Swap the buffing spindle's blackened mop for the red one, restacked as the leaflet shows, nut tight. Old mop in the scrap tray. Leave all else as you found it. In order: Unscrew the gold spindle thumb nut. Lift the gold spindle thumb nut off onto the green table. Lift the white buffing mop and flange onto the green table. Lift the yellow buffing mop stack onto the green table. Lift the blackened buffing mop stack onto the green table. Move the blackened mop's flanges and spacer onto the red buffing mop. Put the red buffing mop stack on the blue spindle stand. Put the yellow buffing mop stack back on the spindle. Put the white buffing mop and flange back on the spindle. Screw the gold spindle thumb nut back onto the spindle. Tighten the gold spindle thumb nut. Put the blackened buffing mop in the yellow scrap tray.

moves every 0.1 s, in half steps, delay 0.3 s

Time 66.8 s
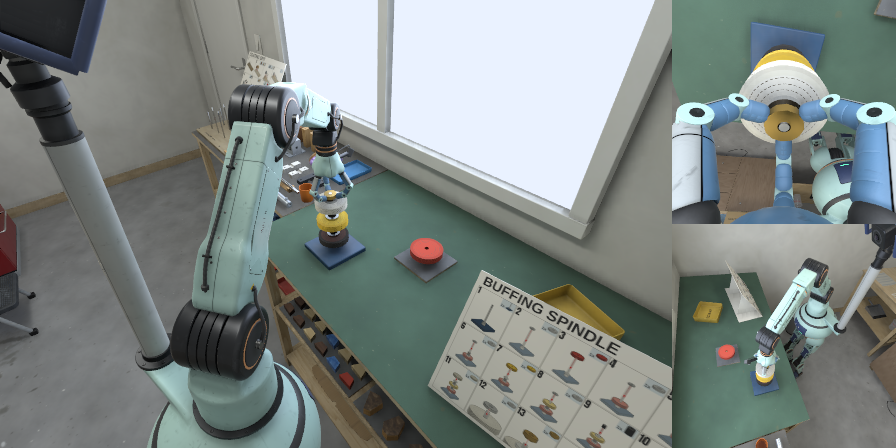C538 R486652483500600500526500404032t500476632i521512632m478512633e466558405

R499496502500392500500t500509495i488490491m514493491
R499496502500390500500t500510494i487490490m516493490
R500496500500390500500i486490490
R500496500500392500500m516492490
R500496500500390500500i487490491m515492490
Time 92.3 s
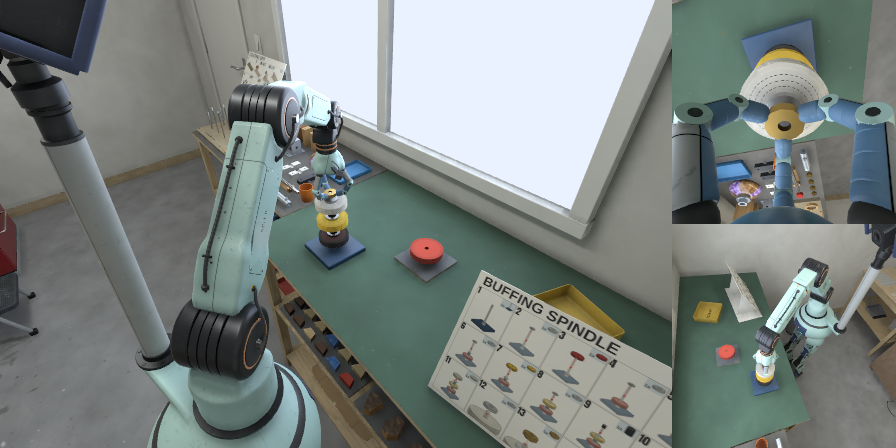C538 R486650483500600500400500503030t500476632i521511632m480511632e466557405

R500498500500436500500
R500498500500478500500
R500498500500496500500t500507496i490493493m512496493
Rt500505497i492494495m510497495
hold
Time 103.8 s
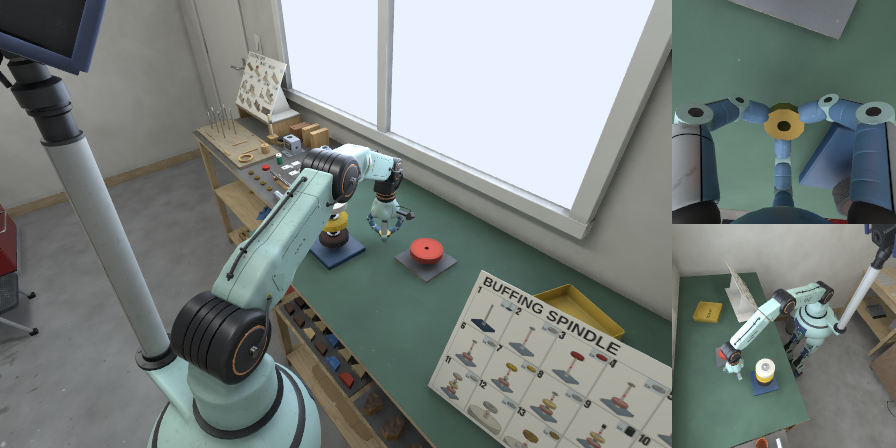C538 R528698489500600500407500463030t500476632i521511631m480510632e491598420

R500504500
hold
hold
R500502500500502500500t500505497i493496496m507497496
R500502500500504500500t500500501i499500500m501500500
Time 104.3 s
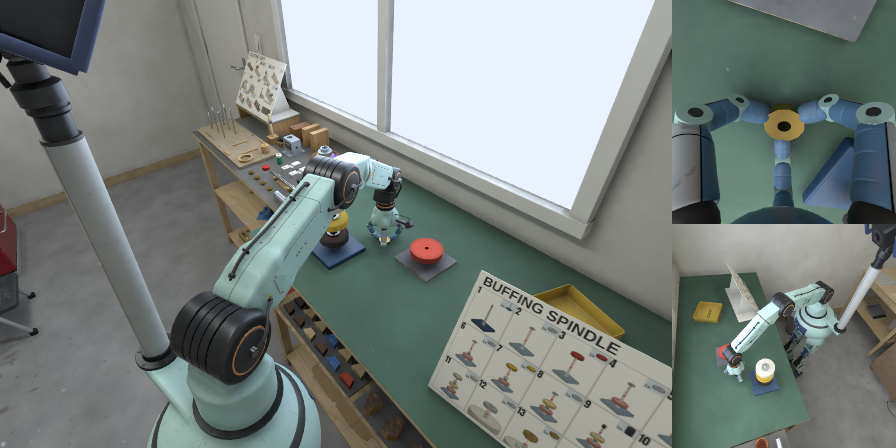C538 R528704489500600500407500464030t500477631i521511631m480510632e491602421

R500502500500506500500t500498500i501501500m498501500
Rt500496500i503502500m497501500
R500500500499504502500t500491501i508505504m491505503
R500496500500504500500t500487509i517510514m478513515
R500490500t500471515i527516514m473517514
R498486499t500470511i525515509m475516509
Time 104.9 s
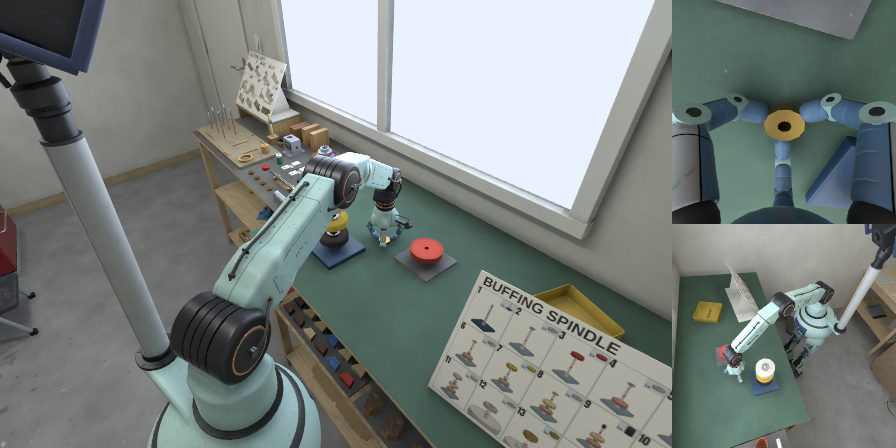C538 R528704489500600500406500467035t500474632i523512632m478511632e491602420

R498476499499504502500t500479505i526516503m473517503
R497454501499508502500i521513500m479513499
R497424501500520500500i506504500m494504500
R496410499498530499500t500498499i496498500m504498500
R493400500498538499500i493496500m507496500
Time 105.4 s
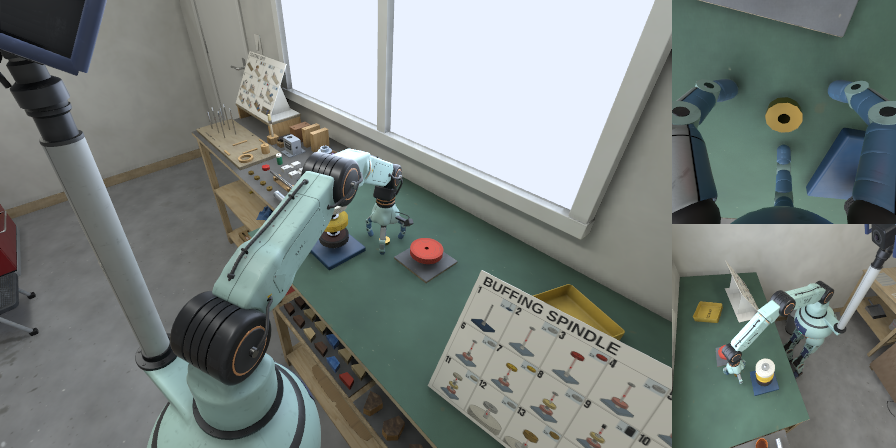C538 R528700489500600500405500470106t500440647i553531647m447531647e491599420

R488400499500544500500t500499500
R483400496500548500500
R478402497499550502500
R471404497499550502500
R463406497499550502500
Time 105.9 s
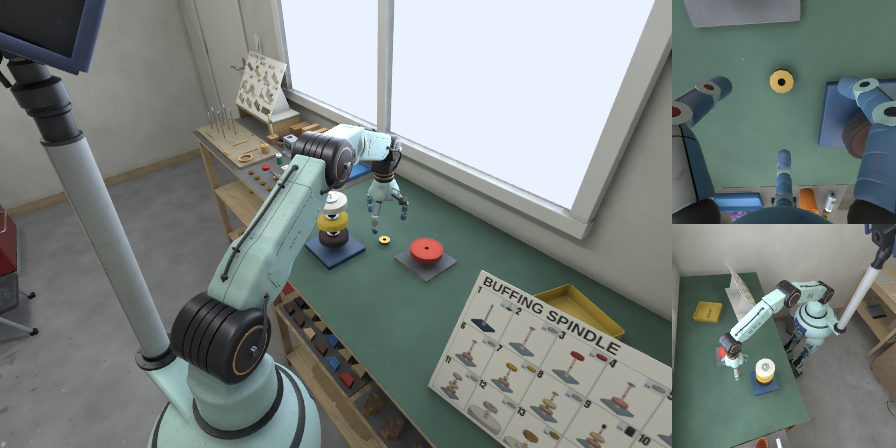C538 R526676489500600501400500499113t500436646i556533646m444533646e488584416

R453410494499552502500
R442418492499552502500
R428430492498550499500
R419444491498548499500
R409464491499546502500
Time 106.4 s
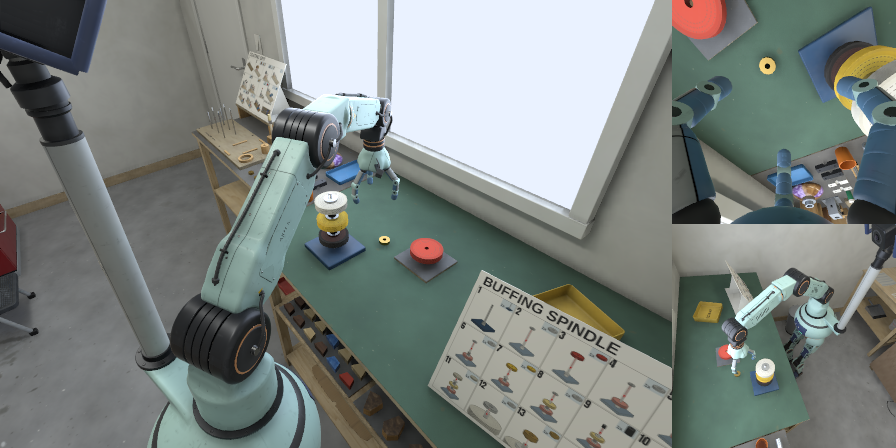C538 R517649487500600501411500546112t500436647i556533646m444532646e481570410

R407486490499542502500
R419506491499534502500
R438518492499524502500
R465520495499514502500
R485516497500506500500
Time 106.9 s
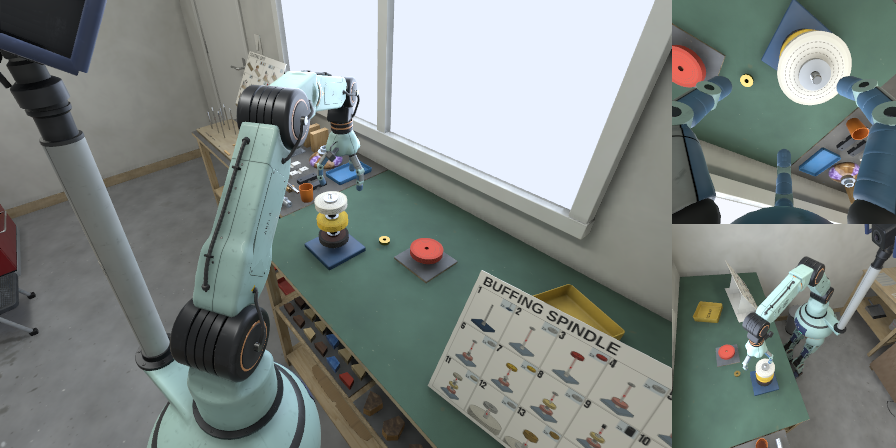C538 R495637484501600500440500580112t500436647i556533646m444532646e469557403

R496510499502502501500
hold
hold
hold
R500508500
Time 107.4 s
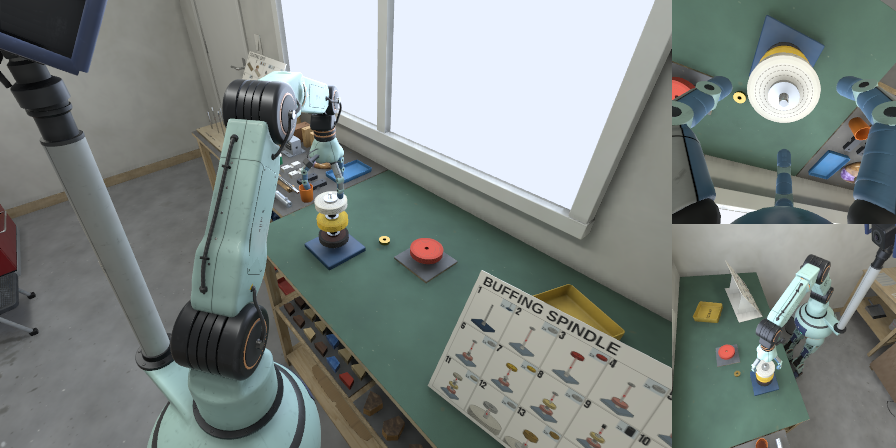C538 R485641483500600500451500587112t500436647i556533646m444532646e465555402

R500518500
R500530500
R500540500
R500542500
R500542500
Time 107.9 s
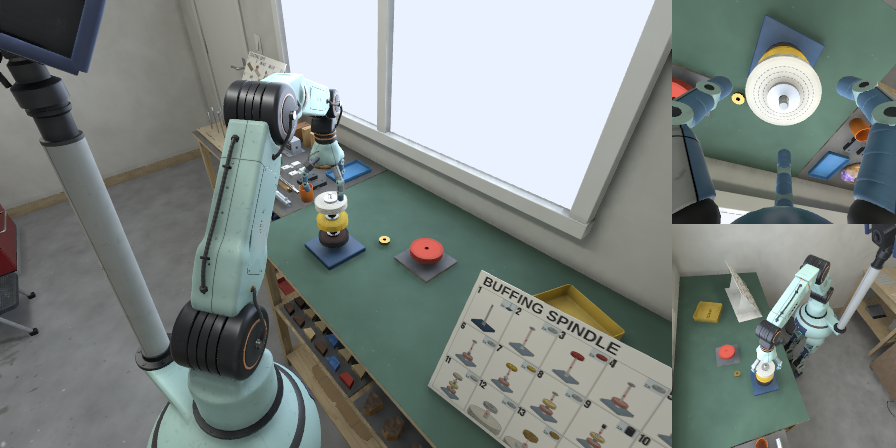C538 R485644483500600501450499587112t500436647i556533646m444532646e465555402

R500534500
R500522500
R500510500
R501506498
hold
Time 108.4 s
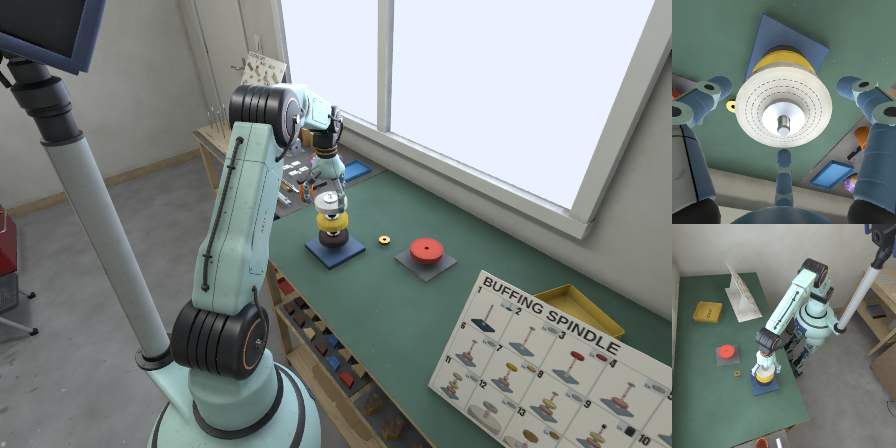C538 R485654483500600500450500587112t500436647i556533646m444532646e466558405

hold
hold
Rt500509500i489493500m511493500
hold
Rt500508500i491494500m510494500
Rt500505500i500500501m500500501
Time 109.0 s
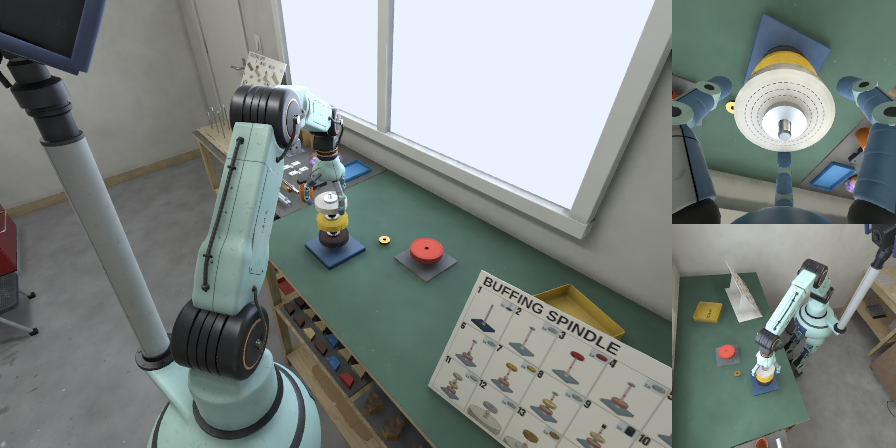C538 R486655483500600500450500587112t500436647i555532646m445532646e466558405

Rt500497500i494497500m506497500
Rt500503500i485492499m515492499
Rt500511500i477487497m523487497
Rt500514500i476487496m524487496
hold
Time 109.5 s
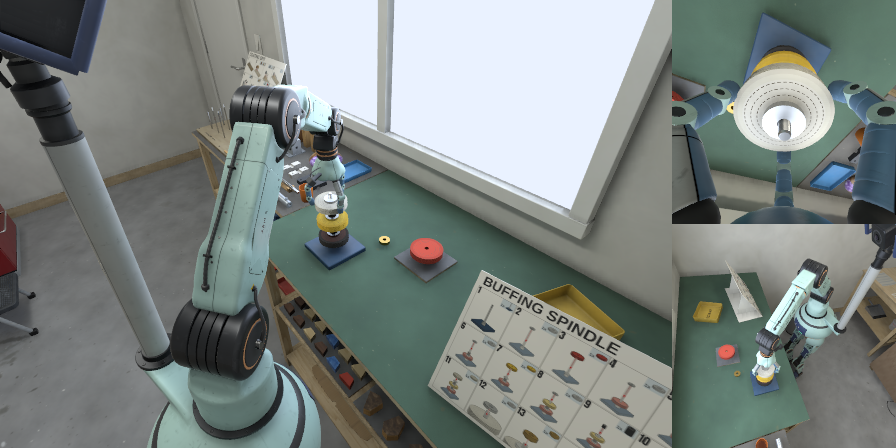C538 R486655483500600501450499587095t500443647i548527647m452527647e466558405

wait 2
R498496499
R498488499498502499500
R501476498
R501466498500500500500
R501456498
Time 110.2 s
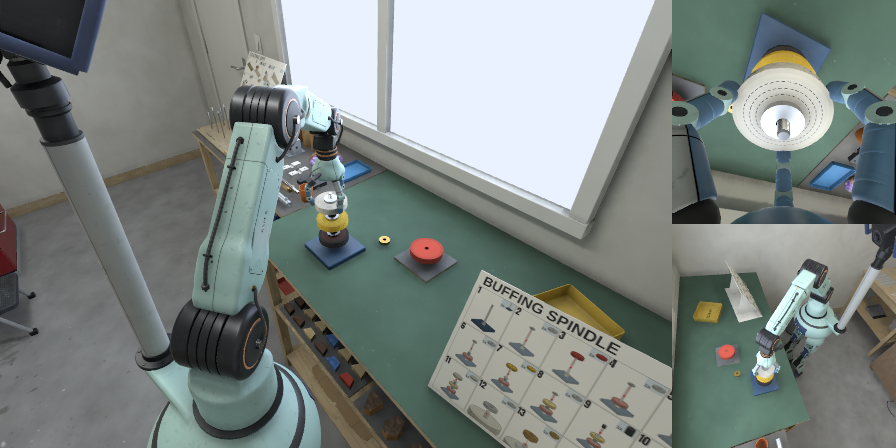C538 R485655483500600500450500587092t500445647i547526647m454526647e466558405

R501448496
R502444487
R506444470
R510468444
R513496421
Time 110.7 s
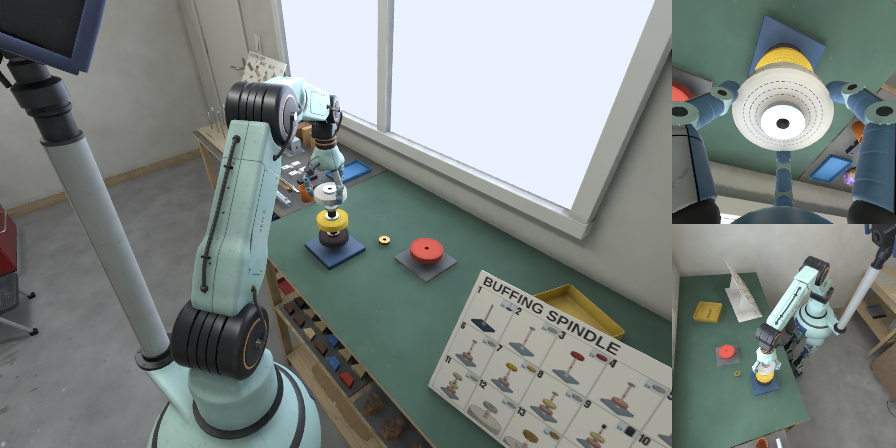C538 R485645483500600500451500587092t500445647i546526647m453526646e465556403

R515520411
R516532406
R516544406i476489496
R513550410
R514558413
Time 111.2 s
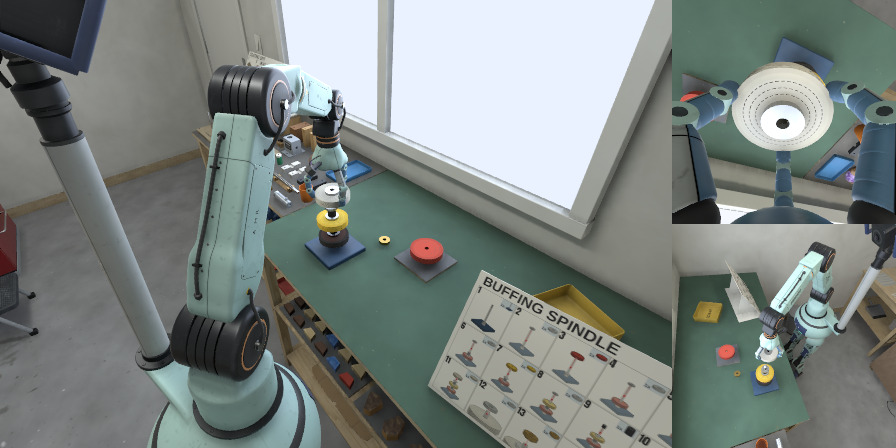C538 R488640467500600501451500587092t500444647i547526647m454526646e464545390

R514564415
R514572420
R512578426
R512582433
R511586442
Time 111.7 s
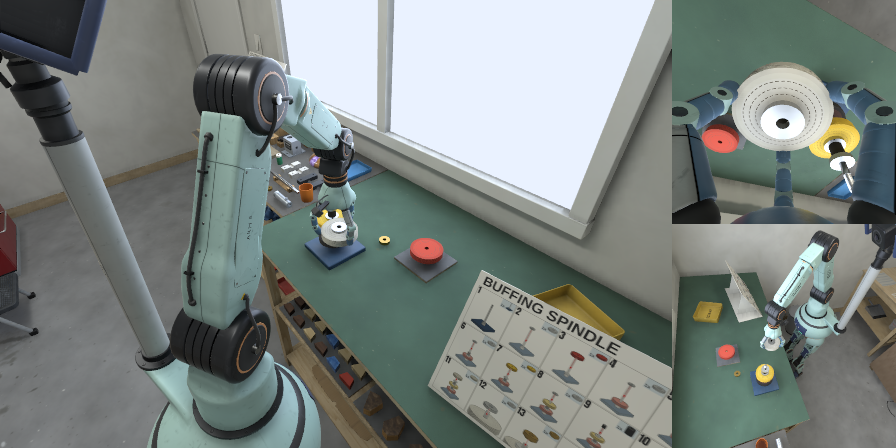C538 R492655443500600501451500587092t500444647i546526647m454526646e465540379

R507592454
R505592465
R503586475
R503576485
R500560493
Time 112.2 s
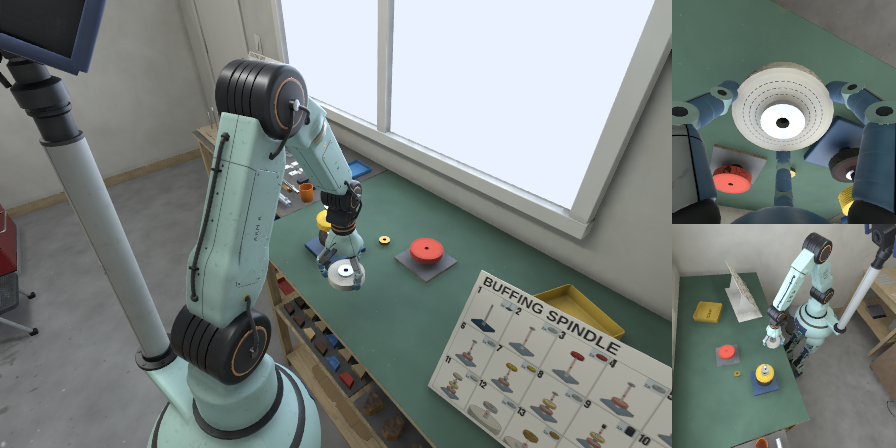C538 R495678426500600500451500587092t500444647i546526647m454526646e472544383

R499546497
R500530500i476490496m524489496
R500518500
R500508500
R498504499
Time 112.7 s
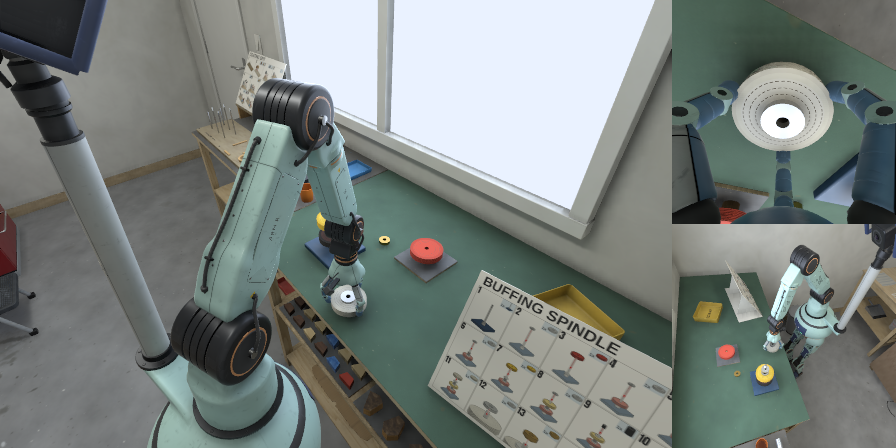C538 R496697422500600500451500587092t500444647i546526647m454526646e480554394

hold
R500500500
hold
hold
R500500500500502500500t500506500i487495499m512494499
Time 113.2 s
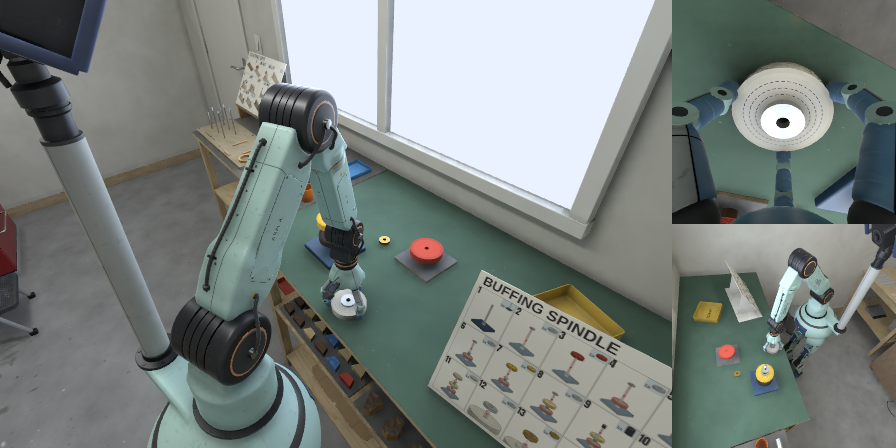C538 R496700422500600500451500587092t500444647i546526647m454526646e481556396

R500500500500504500500t500499500i500500501m500500501
R500498500500504500500t500498500i502501500m498501500
R500498500500504500500t500496500i503502500m497502500
R500498500500506500500t500490500i509506500m491506500
R500498500t500492500i509506500m491506500
R500492500i506504500m494504500
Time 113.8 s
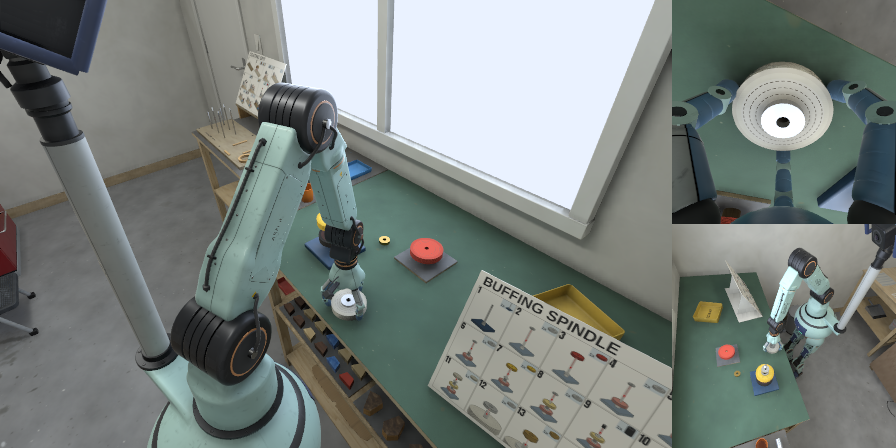C538 R496700422500600500453500588096t500442647i548527647m451527647e481556396

R500482500t500500499
R499464502500502500500
R498444506500504500500
R496426519500506500500
R495418535500508500500
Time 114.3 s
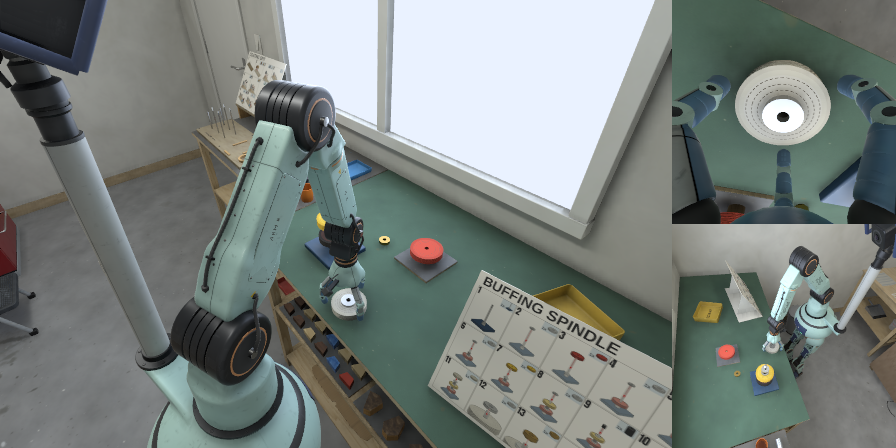C538 R496697422500600500455500589115t500435647i557532647m443532647e480554394

R492418548499512502500
R492420558499514502500
R491424566500514500500
R490430568500514500500
R489432573500514500500
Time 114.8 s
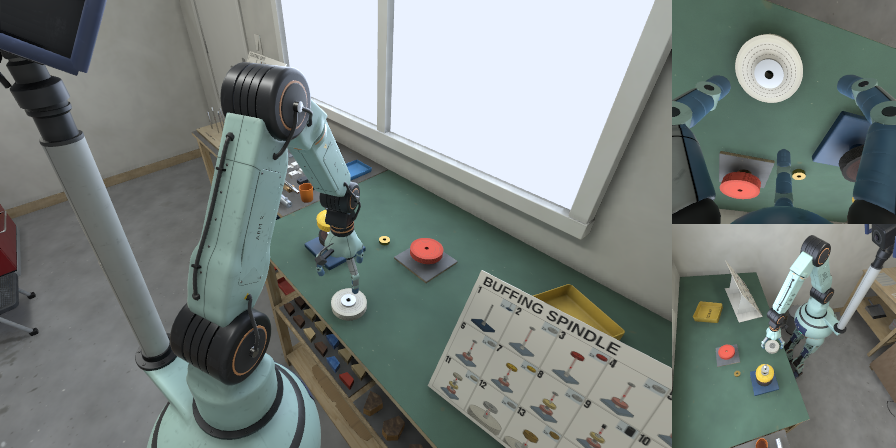C538 R494676430500600500463500593115t500435646i557532647m443533647e472544385

R487436576502514501500
R486438580502514501500
R486442580499514502500
R487446583499514502500
R486450585500514500500
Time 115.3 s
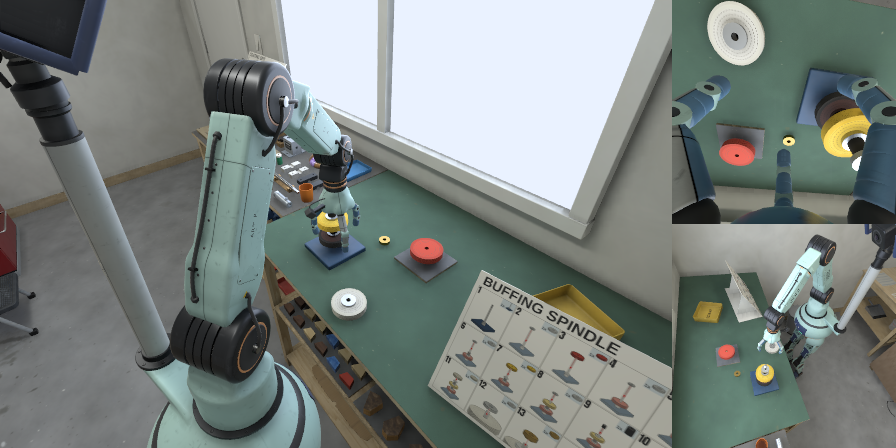C538 R491657450500600500476500597115t500435646i557532647m443533647e466542384

R486454585503512499500
R487462583503512499500
R489474573500510500500
R491488559500506500500
R495502535
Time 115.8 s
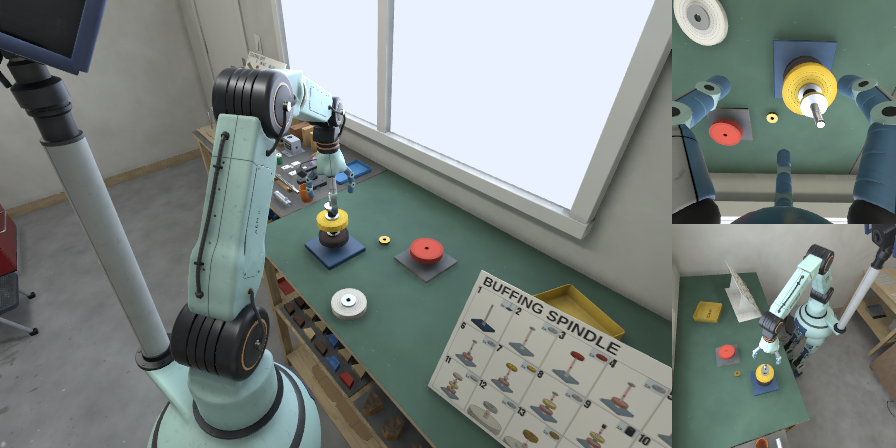C538 R487642472500600500488500599115t500435646i557532647m443533647e465548393

R498508513
R498506503
hold
R500502500
hold
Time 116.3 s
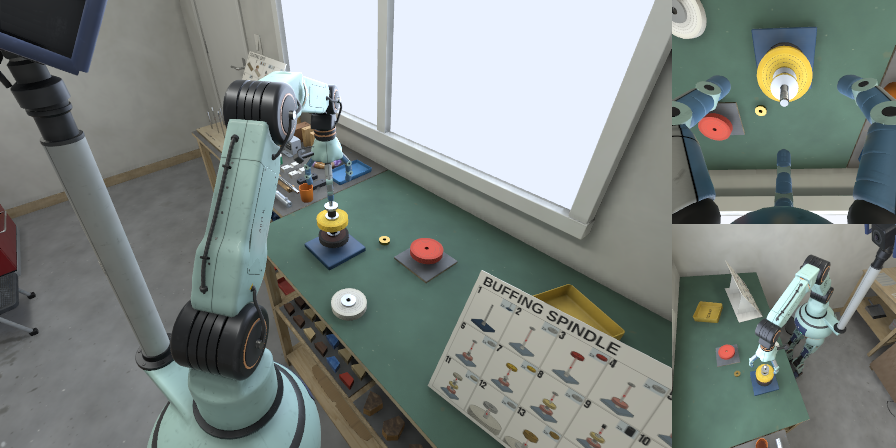C538 R486641483500600499493501600115t500435646i557532647m443533647e465555402

hold
R500508500
R500520500
R500540500
R501556498
R501570498
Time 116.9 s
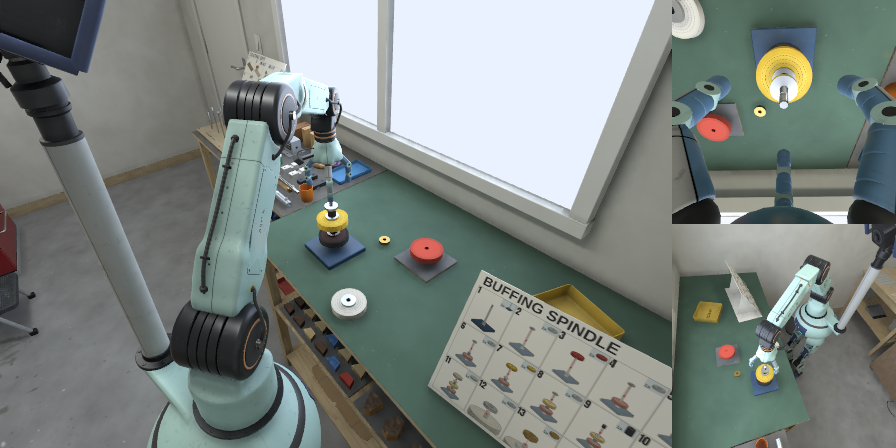C538 R485642483500600500492500600115t500435646i557532647m443533647e465555403

R500578500
R500574500
R500566500
R500550500
R500536500
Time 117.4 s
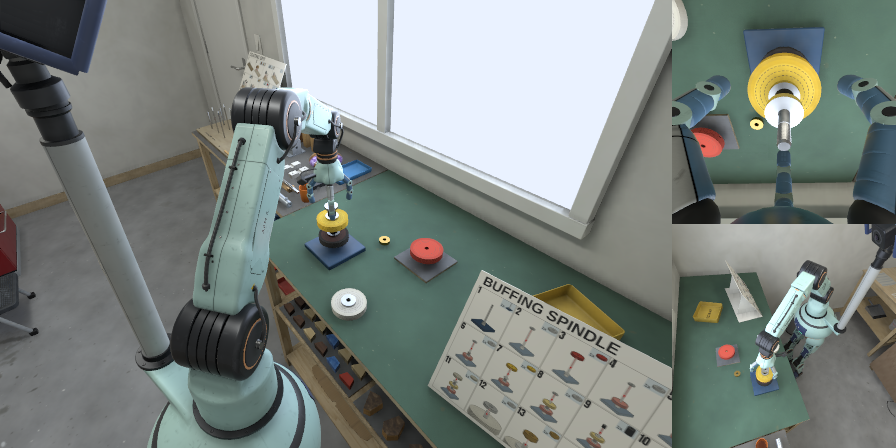C538 R485660483500600499492501600115t500435646i557532647m443533647e466559407

R500520500
R500510500
hold
hold
R500500500
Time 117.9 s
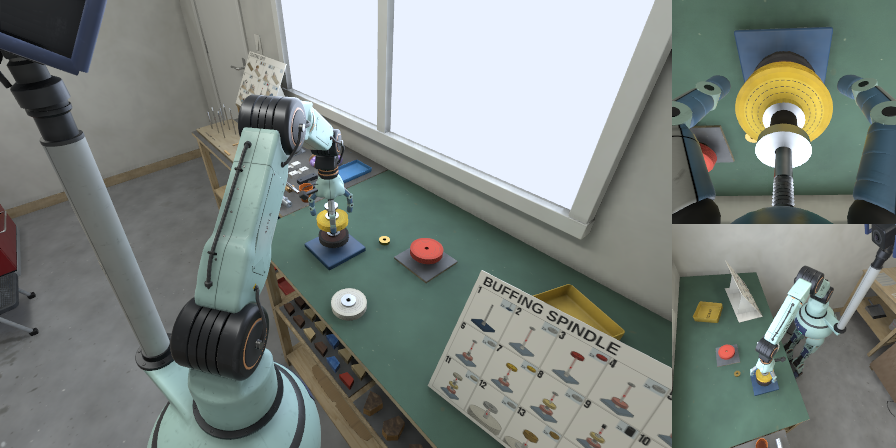C538 R486670483500600500492500600115t500435646i557532647m443533647e467564410

hold
Rt500507500i496498499m504498499
Rt500513500i491495499m510495499
Ri490495500m510495500
Ri495497500m505497500
Rt500493500i499499500
Rt500500501i491494500m510494500
Rt500508501i481490499m519489499
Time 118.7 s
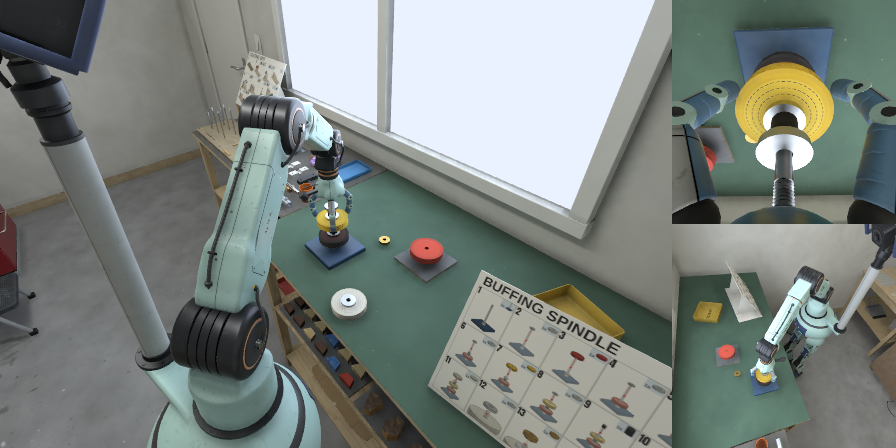C538 R486670483500600500492500600097t500445646i550529646m450529646e467564411

Rt500515500i476487497m524487497
hold
Rt500513499
hold
hold
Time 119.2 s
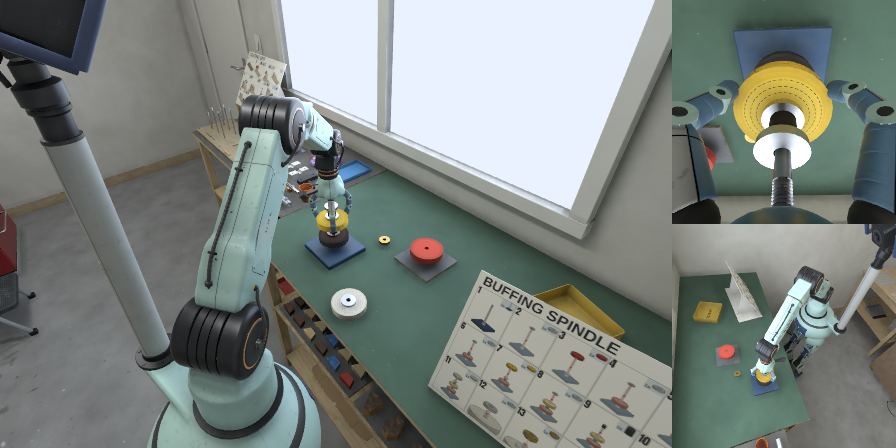C538 R486670483500600500492500600093t500444647i547526647m453526647e467564411

R501496498
R501488498
R499478497
R499468497
R500456500
R500446500
R501440498
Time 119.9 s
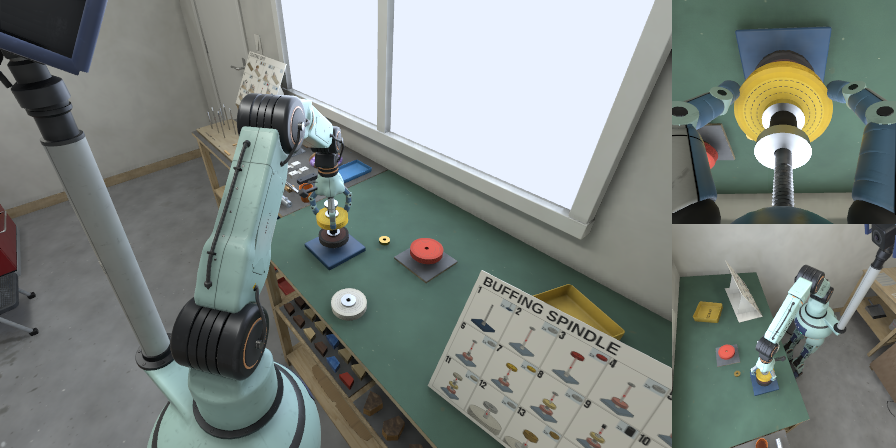C538 R486667483500600500492500600093t500445647i547526647m453527647e467563410

R501436498
R501432498
R498432499
R498432499
R494434501
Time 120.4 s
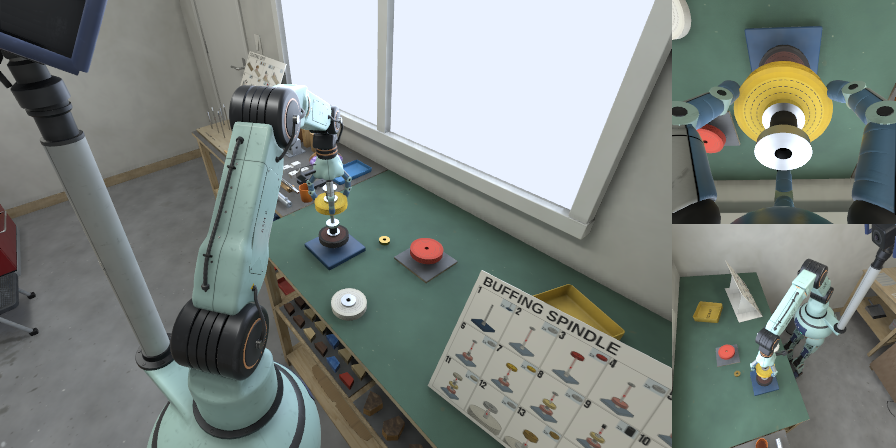C538 R486652483500600500492500600093t500444647i547526647m453527647e466558405

R476448510
R454466522i476490497
R438498530
R430530532
R427552532
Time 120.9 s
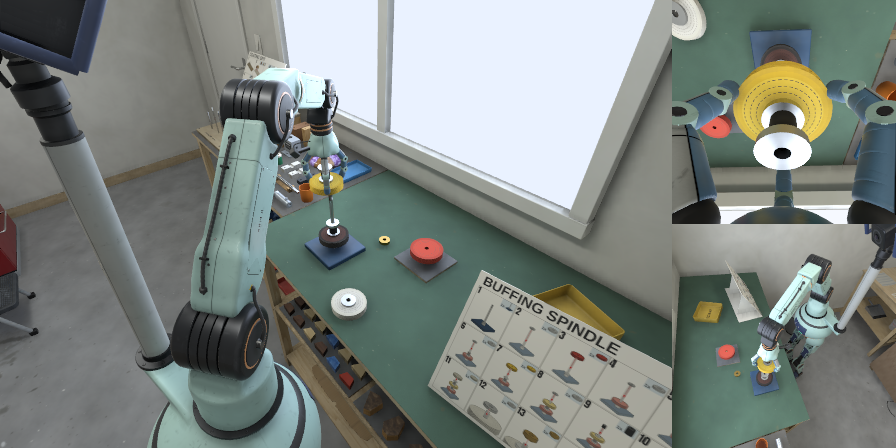C538 R482636484500600500492500600093t500444647i547526647m453526647e464554402

R430562532502500501500
R434570530
R438576528
R444582525
R448588523
